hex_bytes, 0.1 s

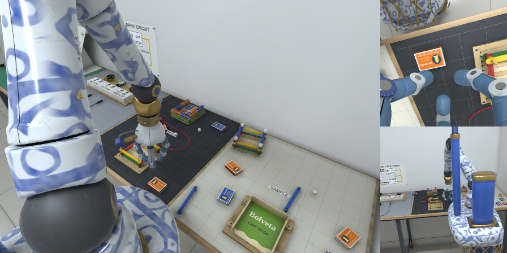R -118 516 497, -3 100 -4, -14 4 99, 31, tips 0 -23 147, 20 12 147, -20 11 147. Base. Camera 614, 0 61 79, 100 0 0

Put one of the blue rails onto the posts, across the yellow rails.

7B778980A7FD7FB71BC7F800800800800800800800800800800800800
